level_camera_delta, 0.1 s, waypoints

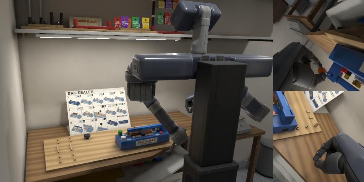R 364 476 1380, 0 100 0, -89 0 46, 0, tips 11 46 124, 19 54 124, 6 44 68, -10 41 60, -22 40 54. L 219 549 1230, -42 0 91, -79 -50 -36, 4, tips 16 -34 124, 16 -61 125, 6 -45 63, -10 -43 56, -22 -42 51. Base. Camera 657, 1 25 97, 100 -3 0

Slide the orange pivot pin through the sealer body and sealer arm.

R500500500500500500501t503502500i500499500m500500499r500500500l501501499 L495498508500499500497t502483495i502516494m500501501r500500500l501500500 B500500500
